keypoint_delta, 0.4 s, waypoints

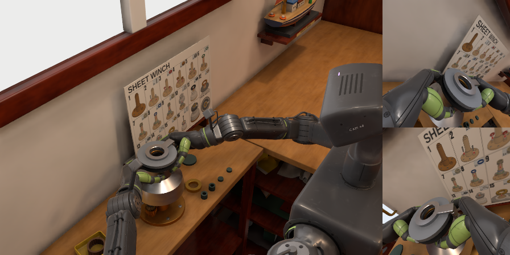R -87 801 884, -62 47 -63, -70 4 71, 66, tips 13 2 124, 21 85 125, 5 82 125, -10 43 56, -22 42 51. L -112 801 846, 62 41 67, 74 -5 -67, 63, tips 10 -11 124, 22 -90 125, 4 -88 125, -10 -43 56, -22 -42 51. Base. Camera 979, 0 61 79, 100 0 0

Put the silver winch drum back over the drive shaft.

R498523498488499510509498489t513533497i500489500m500488498r500500500l500500500 L506524503490497509514494491t506472495i500520499m502516498r500500500l500500500 B500500500
